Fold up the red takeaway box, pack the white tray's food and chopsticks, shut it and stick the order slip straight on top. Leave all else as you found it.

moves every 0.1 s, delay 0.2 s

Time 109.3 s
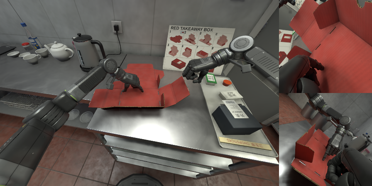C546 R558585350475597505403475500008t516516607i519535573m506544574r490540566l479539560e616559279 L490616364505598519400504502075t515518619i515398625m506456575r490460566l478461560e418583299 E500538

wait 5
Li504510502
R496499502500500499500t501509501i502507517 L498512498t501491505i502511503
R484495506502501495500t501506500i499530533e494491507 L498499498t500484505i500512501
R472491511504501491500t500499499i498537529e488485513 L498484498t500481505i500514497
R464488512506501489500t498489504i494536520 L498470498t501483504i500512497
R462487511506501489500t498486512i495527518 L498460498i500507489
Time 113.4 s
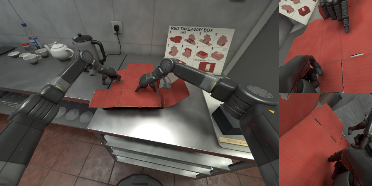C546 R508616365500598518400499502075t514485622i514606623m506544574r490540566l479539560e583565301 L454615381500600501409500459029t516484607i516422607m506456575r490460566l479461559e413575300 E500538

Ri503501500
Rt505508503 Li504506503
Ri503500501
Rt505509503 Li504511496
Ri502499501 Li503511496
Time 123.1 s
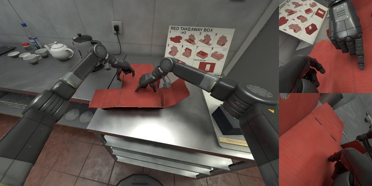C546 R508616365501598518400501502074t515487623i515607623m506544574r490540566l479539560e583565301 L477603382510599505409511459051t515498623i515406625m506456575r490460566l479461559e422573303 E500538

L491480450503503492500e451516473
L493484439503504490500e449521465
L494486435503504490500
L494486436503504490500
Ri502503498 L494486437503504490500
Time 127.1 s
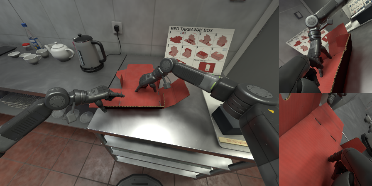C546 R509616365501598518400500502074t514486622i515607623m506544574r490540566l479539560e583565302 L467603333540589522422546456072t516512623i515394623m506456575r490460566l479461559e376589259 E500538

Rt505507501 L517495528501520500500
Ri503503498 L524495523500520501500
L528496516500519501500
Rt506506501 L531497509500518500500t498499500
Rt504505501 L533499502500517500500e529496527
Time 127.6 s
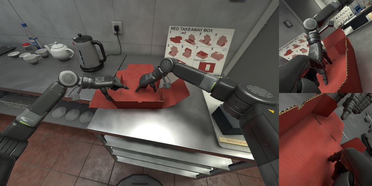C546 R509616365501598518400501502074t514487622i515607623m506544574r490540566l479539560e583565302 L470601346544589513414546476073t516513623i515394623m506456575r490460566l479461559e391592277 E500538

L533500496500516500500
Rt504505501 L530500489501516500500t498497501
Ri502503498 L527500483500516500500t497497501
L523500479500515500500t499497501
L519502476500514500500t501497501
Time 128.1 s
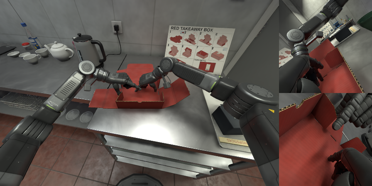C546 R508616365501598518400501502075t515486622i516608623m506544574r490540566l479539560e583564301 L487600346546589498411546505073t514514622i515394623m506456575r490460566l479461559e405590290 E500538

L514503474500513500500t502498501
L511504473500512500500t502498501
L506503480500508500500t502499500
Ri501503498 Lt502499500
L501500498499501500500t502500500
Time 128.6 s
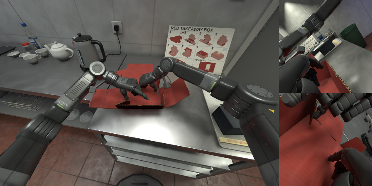C546 R508616365501598518400501502075t515486622i516608623m506544574r490540566l479539560e583564301 L496601333543589488415545526071t513512623i515394623m506456575r490460566l479461559e411592292 E500538

Lt502500500
Lt502500500
Lt502500500
hold
L498499505500498500500t501490502i500511502
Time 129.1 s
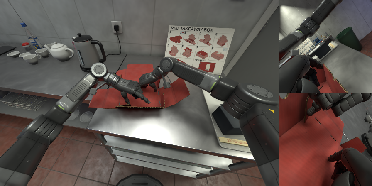C546 R508616365501598518400501502075t515486622i515608623m506544574r490540566l479539560e583564302 L496601330543589486416545529071t515511623i515394623m506456575r490460566l479461559e411593291 E500538

L495496514500494500500t500485502i500516501
L491494522500489500500t500485498i500516496
Ri502503499 L488494525500487500500t500488493i500513489
L484495524500486500500t500490486i501512483e487494497
L481496521500486500500t501490485i500503492e483494494
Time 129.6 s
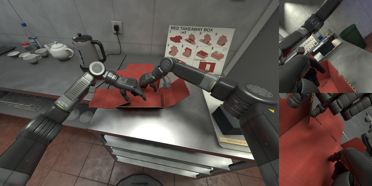C546 R508616365501598518400501502075t515486622i515608623m506544574r490540566l479539560e583564302 L495600335544589489414545523049t515498624i515411624m506456575r490460566l479461559e410592292 E500538

Ri502502499 L477496517500486500500t500495491i500503494
L475498512500486500500t500498498i500500499
Ri502501499 L473500509500486500500t500496500i501505498m500500498r500500498l500499499
L471502506500486501500t501490498i501509497m500500497r500500497l500500497
L469504504500490502500t501489498i501510497m500500497r500500497
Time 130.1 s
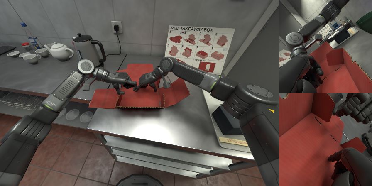C546 R508616365501598518400501502075t515486622i515608623m506544574r490540566l479539560e583564301 L485598345545589500411545502031t515485608i516422609m506456575r490460566l479461559e402590288 E500538

Ri502502499 L466508506500496505500t501503498i500497500m500500502r500500501l500500502
L463511509499502508500l500500502
L462512511499504509500t500507500i499493501m500500502
L462512511499505509500r500500501l500500501
L462513511499505509500
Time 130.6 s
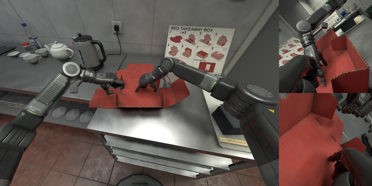C546 R509616365501598518400501502075t515486621i515607623m506544574r490540566l479539560e583565302 L468601349539592505409540490025t516481607i516425607m506457574r490460565l479461559e394588282 E500538

L463513511499505510500
L465513509499504511500
L466513507500504512500e497486505
L468513505500503513500
L469513505500502514500
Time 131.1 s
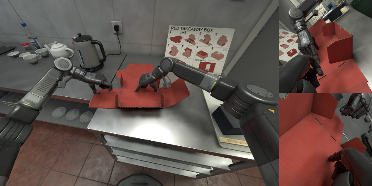C546 R509616365501598518400501502075t515486621i515607623m506544574r490540566l479539560e583565301 L449608353525597501403525497029t516483607i516423607m506456574r490460566l478461560e393583285 E500538

L471513504500502515500
L476511504500502513500
L486506502
L496502501500500503500
Ri502503498
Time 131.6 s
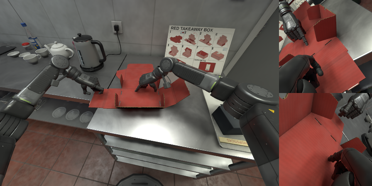C546 R509616365501598518400501502075t515486621i515607623m506544574r490540566l479539560e583565301 L433614355502600501400502502029t516483607i516423607m506456574r490460566l478461560e392578286 E500538

hold
hold
hold
hold
hold
hold
L501500500
hold
hold
hold
Ri503503498
hold
hold
hold
hold
hold
hold
hold
Ri502503498
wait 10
Ri501504498
hold
hold
Li504506503
hold
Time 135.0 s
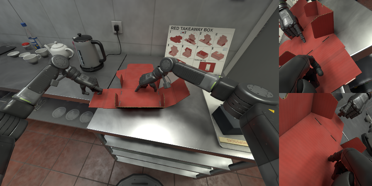C546 R509616365501598518400501502075t515486621i515608623m506544574r490540566l479539560e583565301 L431615355500600501400500502029t516483607i516423607m506456574r490460566l478461560e392578286 E500538

Li504511496
Li503511496
Li502511495
Li501510494
Li500509494
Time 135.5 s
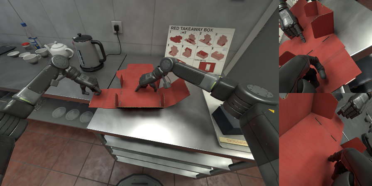C546 R509616365501598518400501502075t515486621i515608623m506544574r490540566l479539560e583565301 L431615355500600501400500502022t516483607i522436606m506456574r490460566l478461560e392578286 E500538

Ri502503498 Li500509493
Li499508493
Li499507493
Li498506492
Li499506492
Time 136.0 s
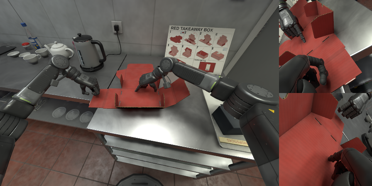C546 R509616365501598518400501502075t515486621i515608623m506544574r490540566l479539560e583565301 L431615355500600501400500502015t516483607i522451595m506456574r490460566l478461560e392578286 E500538

Li500505492
Li500505492
Li500504492
L502504501i500504492
L505510500i499503493
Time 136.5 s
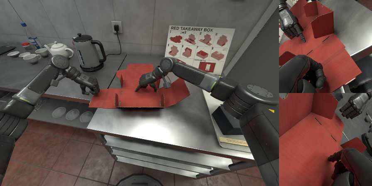C546 R509616365501598518400501502075t515486621i515608623m506544574r490540566l479539560e583565301 L431615355500600501400500502010t516483607i521460582m506456574r490460566l478461560e392578286 E500538

L506516500i499503494
L507517500
L507513500
L508506500i500501499
L510506500
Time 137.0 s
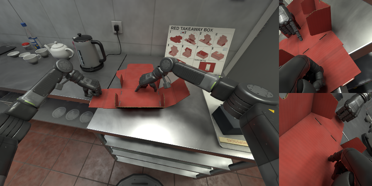C546 R509616365501598518400501502075t515486621i515608623m506544574r490540566l479539560e583565301 L433620355500600501400500502008t516483607i520464573m506456574r490460566l478461560e393580286 E500538

Ri503504498 L511506500
Ri503504498 L509506500
L507506500
Ri503503498 L506505500
L505502500
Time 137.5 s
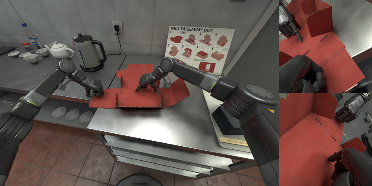C546 R509616365501598518400501502075t514486621i515608623m506544574r490540566l479539560e583565302 L436620356499600501400499501010t516485607i520465572m506456574r490460566l478461560e394581287 E500538

L505500500
L505499500
L505497500
L506495500
L506493500
Ri502504498 L506492500
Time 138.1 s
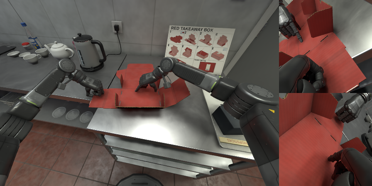C546 R509616365501598518400501502075t515486621i515608623m506544574r490540566l479539560e584565301 L436619355499600501400499501010t516486608i520465572m506456574r490460566l478461560e394581286 E500538

L506491500
L506491500
L507490500
L507489500
L509488500
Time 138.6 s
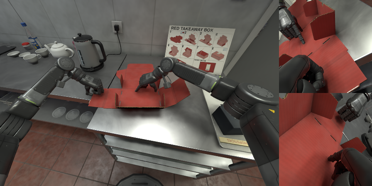C546 R509616365501598518400501502075t515486621i516608623m506544574r490540566l479539560e584565301 L437617355500600501400500501011t516487609i520465572m506456574r490460566l478461560e394580287 E500538

L510488500
L512488500e501494503
L514488500
L516488500
L517489499
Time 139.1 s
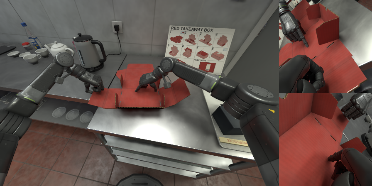C546 R509616365501598518400501502075t515486621i515608623m506544574r490540566l479539560e584565301 L439611355499600501400499501012t516488609i520465572m506456574r490460566l478461560e394578288 E500538

L515492499
L511497500
L500505500
L488512500
L481518500499500498500
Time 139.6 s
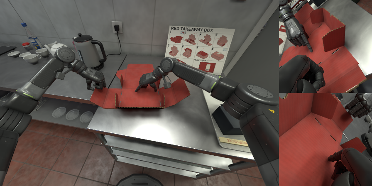C546 R509616365501598518400501502075t515486621i515608623m506544574r490540566l479539560e584565302 L443605355499600501400499501011t516487608i520465572m506456574r490460566l478461560e395575290 E500538

L480520501499500495500
Ri501503498 L482522501500500492500
L488526501500500489500
L494522500500500491500
Ri502503498 L499512500500500495500
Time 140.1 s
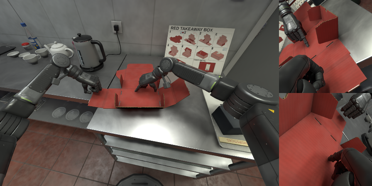C546 R508616365501598518400501502075t515486622i515608623m506544574r490540566l479539560e583564301 L435613355505600500400505502008t516484607i520465572m506456574r490460566l478461560e392579286 E500538

hold
hold
hold
hold
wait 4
L505501501
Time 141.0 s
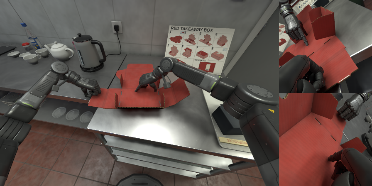C546 R509616365501598518400501502075t515486621i515608623m506544574r490540566l479539560e583565302 L433619355514599501401514502008t516484607i520465572m506456574r490460566l478461560e392582285 E500538

L510502501
L515502500501500498500
L517499499503500496500
L515487493504500495500e491502491
L512473489503500495500e487496490
L511462491502500496500
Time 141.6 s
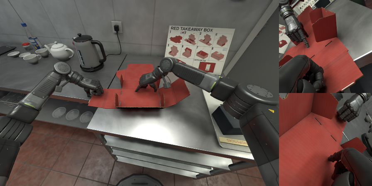C546 R509616365501598518400501502075t514486621i515608623m506544574r490540566l479539560e583565302 L437619355515599502401515502008t516484607i520465572m506456574r490460566l478461560e393584284 E500538

L515460496
L520460499
Ri502503498 L524463500
L528466500
L532470500
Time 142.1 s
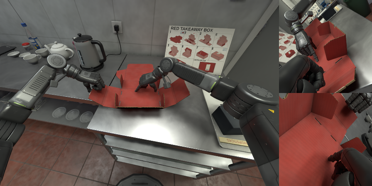C546 R509616365501598518400501502075t515486621i515608623m506544574r490540566l479539560e583565302 L445602352521598506402521503008t516484607i520465572m506456574r490460566l478461560e390580283 E500538

L536475500
Ri502503498 L539480500
Ri502503498 L541485500e517493515
Ri502502499 L542489500e518494515
L542495500e519497514
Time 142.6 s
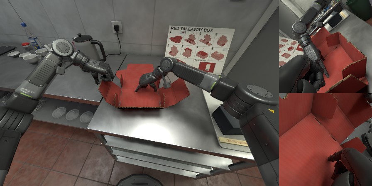C546 R509616365501598518400501502075t515486621i515608623m506544574r490540566l479539560e583565302 L459589351521598506402521503008t516484607i520465572m506456574r490460566l478461560e396576290 E500538

L539499500
L526500500
L507500501
L483500501
L464501501
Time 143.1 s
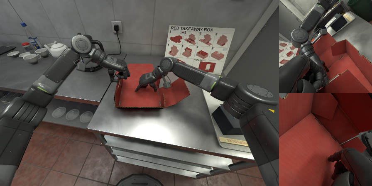C546 R508616365501598518400501502075t515486621i515608623m506544574r490540566l479539560e583564301 L480585351521598505402520503008t516484607i520465572m506456574r490460566l478461560e405574296 E500538

L454504501
L453510501
L457517501
L459522501
L463527501e484506485
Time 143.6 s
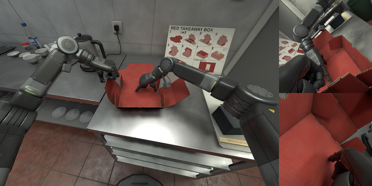C546 R509616365501598518400501502075t515486621i515608623m506544574r490540566l479539560e583565301 L466586351521598506402521503008t516484607i520465572m506456574r490460566l478461560e397575291 E500538

L465528502499500500500e486505486
Ri502503498 L468511501499500495500
L472488501500501491500
L481468501500501496500
L491463500500500503500
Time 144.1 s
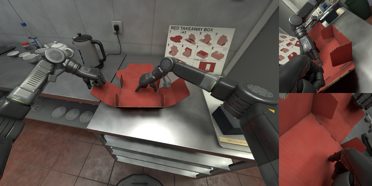C546 R509616365501598518400501502075t515486621i515608623m506544574r490540566l479539560e583564301 L445598352524597505403523502008t516484607i520465572m506456574r490460566l478461560e390578284 E500538

L499473500500499505500
L501489500
hold
hold
hold
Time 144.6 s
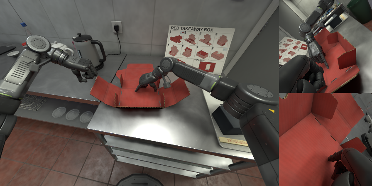C546 R509616365501598518400501502075t515486621i515608623m506544574r490540566l479539560e583564301 L440585352524597506403524503008t516484607i520465572m506456574r490460566l478461560e388573285 E500538

L501500501
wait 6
L511499513503500503500t501490500i502491520
L520499525506499506500t500494499i498466535
L527499532508499508500t500502500i496461530
L526499533509498508500t499506500i496469514
L526499533509498508500i497486503
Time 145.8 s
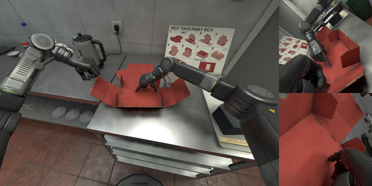C546 R509616365501598518400501502075t515486621i515608623m506544574r490540566l479539560e583565301 L444585356521597509402521503007t517477607i522455593m506456574r490460566l478461560e392572289 E500538

L526499532509499508500
L526499532509499508500i499498500
L526500532509498508500
L524504529508498506500e525489513
L522511525506499504500e523493511
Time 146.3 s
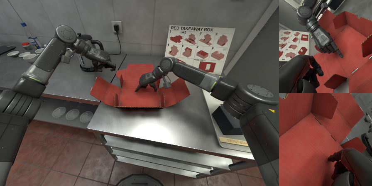C546 R509616365501598518400501502075t515486621i515608623m506544574r490540566l479539560e583564301 L456585373507597524400507503028t516483607i516423608m506456574r490460566l478461560e405566299 E500538

L519517521
L518522519501500501500
L517524518
L516523516
L511515510
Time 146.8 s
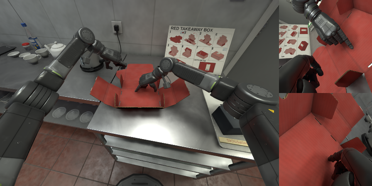C546 R508616365501598518400501502075t515486621i515608623m506544574r490540566l479539560e583565301 L466591385501595531400500502028t516483607i516423607m506456574r490460566l478461560e418564304 E500538

hold
hold
hold
hold
hold
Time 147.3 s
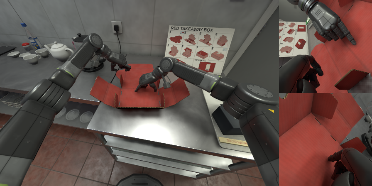C546 R508616365501598518400501502075t515486621i515608623m506544574r490540566l479539560e583564301 L470597389501595531400500502028t516483607i516423608m506456574r490460566l478461560e425564306 E500538

hold
Ri502502499 L499500500
hold
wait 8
L500507500
L500516500
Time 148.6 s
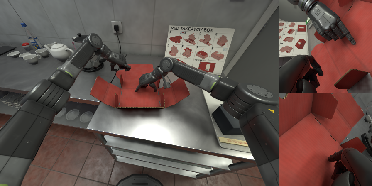C546 R508616365501598518400501502075t515486621i515608623m506544574r490540566l479539560e583565301 L470597389501595531400500502028t516483607i516423607m506456574r490460566l478461560e425564306 E500538

L500521500
Ri501503498 L500521501
L500521501
L499519500
L499512500
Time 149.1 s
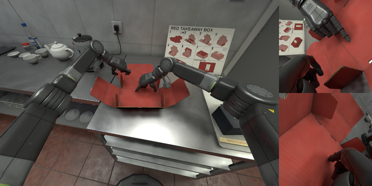C546 R508616365501598518400501502075t515486621i515608623m506544574r490540566l479539560e583565301 L470605389501595531400500502028t516483607i516423607m506456574r490460566l478461560e425568306 E500538

L500505500
hold
hold
hold
hold
R502506498 Lt500499500i500501500
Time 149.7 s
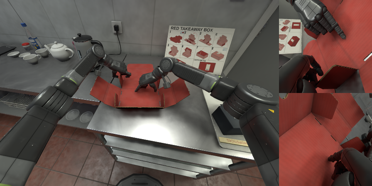C546 R508616365501598518400501502075t515486621i515608623m506544574r490540566l479539560e583565301 L470610389501595531400500502028t516483607i516423608m506456574r490460566l478461560e426570305 E500538

R501497496 Lt501494499i500505500
R498495487i502502499
R495495476 Li501505500
R494497470i501502499e516496493 Li500505500
R494499471t498498501i499500500 L500499497i500505500
R496503482t497497500i499500500 Lt500502500i501505500
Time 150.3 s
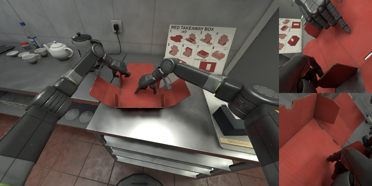C547 R507615358500599517400500502069t519491623i517606623m506544574r490540566l479539560e586564299 L470609388501595531400500502020t517477606i517428608m506456574r490460566l478461560e425570304 E500538

R499507493i499500500 L500501499t500504500i501505500
R500509499 Li501505500
R500510499t499500500 Li500505500
R501513499 Li500505500
R501516499t500502501 Li500505500
